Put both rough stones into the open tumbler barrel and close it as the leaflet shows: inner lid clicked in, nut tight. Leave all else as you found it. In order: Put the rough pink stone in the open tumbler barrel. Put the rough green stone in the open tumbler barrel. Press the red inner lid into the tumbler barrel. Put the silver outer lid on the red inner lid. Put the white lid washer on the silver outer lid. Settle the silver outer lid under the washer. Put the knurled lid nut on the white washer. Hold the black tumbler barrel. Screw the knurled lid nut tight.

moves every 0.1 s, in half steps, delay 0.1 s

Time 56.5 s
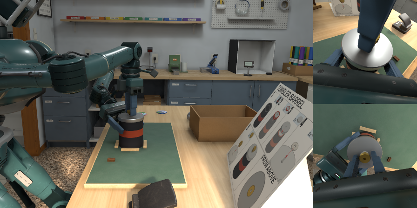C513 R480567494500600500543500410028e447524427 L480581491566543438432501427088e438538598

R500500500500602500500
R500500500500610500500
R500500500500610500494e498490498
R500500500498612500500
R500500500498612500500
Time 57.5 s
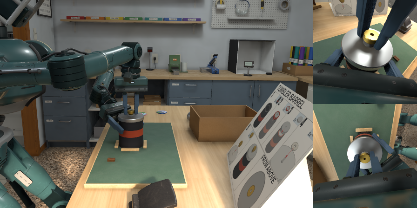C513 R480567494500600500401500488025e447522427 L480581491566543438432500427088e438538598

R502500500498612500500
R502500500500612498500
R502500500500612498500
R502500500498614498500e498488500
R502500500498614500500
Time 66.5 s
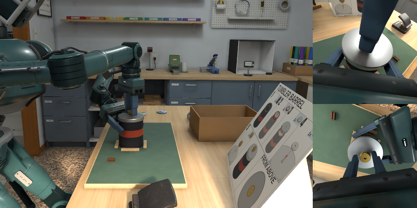C513 R480567494500600500436500577034e447521427 L480581491566543438432500427088e438538598

R500500500500388500500
R500500500500388500500
R500500500500388502500
R500500500500390502500
R500500500502388500500
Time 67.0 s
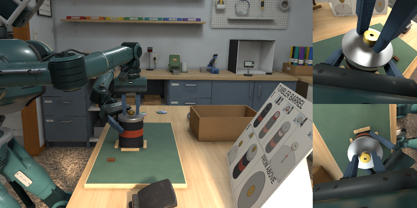C513 R480567494500600500403500477034e447523428 L480581491566543438432500427088e438538598

R500500500502388500500
R500500500500388500500e498496498
R500500500500388500500
R500500500500390500500
R500500500500390502500
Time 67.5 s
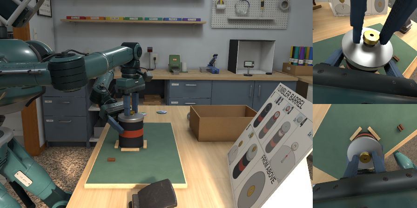C513 R480567494501600500458500409034e447523427 L480581491566543438432500427088e438538598

R500500502500392502500
R500500500500406500500
R500500500500428500500
R500500500500458500500
hold
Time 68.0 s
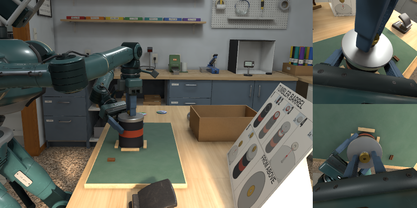C513 R480567494500600500543500409034e447524428 L480581491566543438432500427088e438538598

hold
hold
R500500498500528500478
R500500498500556500500
R500500500500584500500
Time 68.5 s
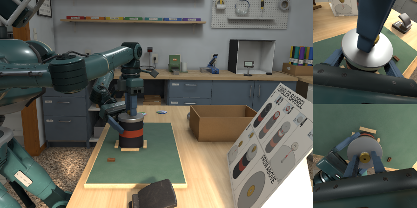C513 R480567494500600500542500409029e447524428 L480581491566543438432500427088e438538598

R500500500500602500500
R500500500500610500500
R500500500500612500500
R500500500500612500500
R500500500498612500500
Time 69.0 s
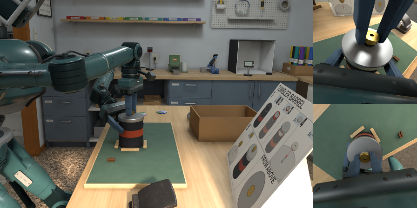C513 R480568494500600500457500410025e447524427 L480581491566543438432500427088e438538598

R500500500498610500500
R502500500498612500500e500490502
R502500500500612500500
R502500500498612500500
R502500500498612500500 L498500500500500500500
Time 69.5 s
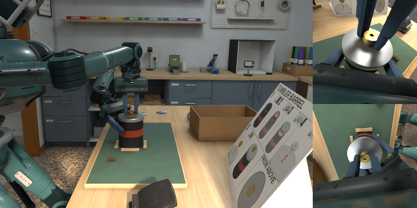C513 R480568494500600500401500489025e447522427 L480581491566543438431500427088e438538598

R502500500498612498500
R502500500500612498500
R502502500500612498500
R502500500498612500500
R502500500498612500500
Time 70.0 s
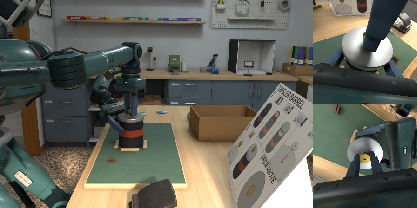C513 R480568494500600501437500578025e447521427 L480581491566543438432500427088e438538598

R502500500498612500500
R502500498498612498500e500488502
R502500498498612498500
R502500498498612500500
R502500498498612500500
